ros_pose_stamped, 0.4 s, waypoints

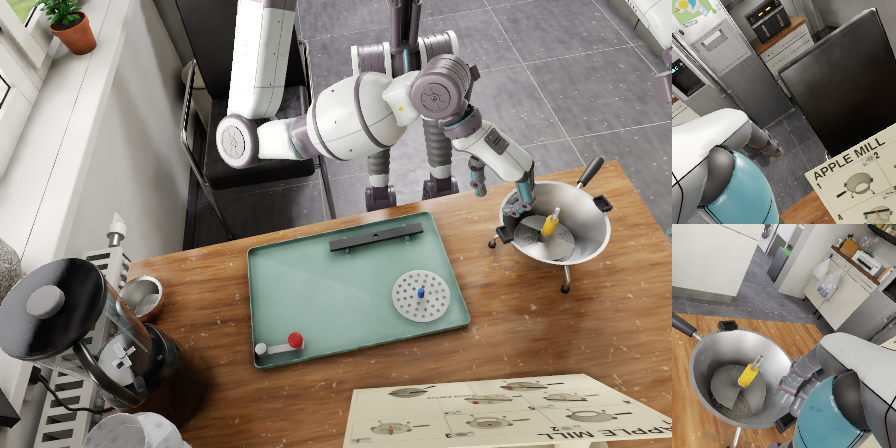R 438 87 945, 1 3 -100, 71 70 3, 40, tips 21 27 153, 34 88 155, 9 88 155. L 770 183 1175, 0 0 -100, -100 0 0, 119, tips 22 14 152, 30 -130 154, 6 -130 154. Camera 962 -180 1645, -59 -5 -81, 8 99 -12
right_pose: {position: {x: 0.4377, y: 0.0874, z: 0.9446}, orientation: {x: 0.385, y: 0.923, z: 0.018, w: 0.000}}
right_gripper: {position: 0.0402}
right_thumb: {thumb_x: 0.0211, thumb_y: 0.0273, thumb_z: 0.1529}
right_index: {index_x: 0.0340, index_y: 0.0879, index_z: 0.1549}
right_middle: {middle_x: 0.0088, middle_y: 0.0879, middle_z: 0.1545}
left_pose: {position: {x: 0.7701, y: 0.1828, z: 1.1752}, orientation: {x: -0.706, y: 0.708, z: 0.000, w: 0.000}}
left_gripper: {position: 0.1190}
left_thumb: {thumb_x: 0.0215, thumb_y: 0.0136, thumb_z: 0.1519}
left_index: {index_x: 0.0299, index_y: -0.1296, index_z: 0.1536}
left_middle: {middle_x: 0.0058, middle_y: -0.1301, middle_z: 0.1545}

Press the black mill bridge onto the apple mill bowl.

right_pose: {position: {x: 0.4071, y: -0.0441, z: 0.8795}, orientation: {x: 0.561, y: 0.828, z: 0.003, w: 0.003}}
right_gripper: {position: 0.0401}
right_thumb: {thumb_x: 0.0209, thumb_y: 0.0275, thumb_z: 0.1529}
right_index: {index_x: 0.0340, index_y: 0.0880, index_z: 0.1549}
right_middle: {middle_x: 0.0088, middle_y: 0.0880, middle_z: 0.1545}
left_pose: {position: {x: 0.7704, y: 0.1837, z: 1.1750}, orientation: {x: -0.707, y: 0.708, z: 0.000, w: 0.000}}
